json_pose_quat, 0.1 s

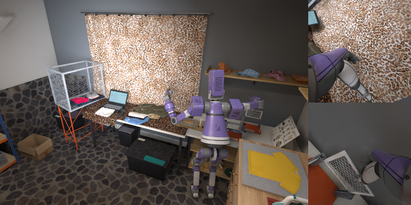R 506 -654 232, -15 -39 -91, 95 -30 -3, 0, tips 15 39 125, 24 55 126, 5 52 125, -10 43 56. L 559 412 458, 67 -74 -2, -74 -67 0, 96, tips 15 12 123, 21 -106 124, 4 -106 125, -13 -107 122. Base. Camera -1641 557 1340, 90 4 -43, 4 -100 1
{"right": {"position": [0.506, -0.654, 0.232], "rotation": [0.114, 0.786, 0.582, -0.178], "gripper": 0.000, "thumb": [0.015, 0.039, 0.125], "index": [0.024, 0.055, 0.126], "middle": [0.005, 0.052, 0.125], "ring": [-0.010, 0.043, 0.056]}, "left": {"position": [0.559, 0.412, 0.458], "rotation": [0.286, 0.652, -0.290, 0.640], "gripper": 0.096, "thumb": [0.015, 0.012, 0.123], "index": [0.021, -0.106, 0.124], "middle": [0.004, -0.106, 0.125], "ring": [-0.013, -0.107, 0.122]}, "base": [0.000, 0.000, 0.000]}

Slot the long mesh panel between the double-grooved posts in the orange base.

{"right": {"position": [0.506, -0.654, 0.227], "thumb": [0.014, 0.052, 0.121], "index": [0.023, 0.050, 0.124], "middle": [0.005, 0.044, 0.121]}, "left": {"position": [0.560, 0.412, 0.458], "rotation": [0.286, 0.651, -0.289, 0.640]}}
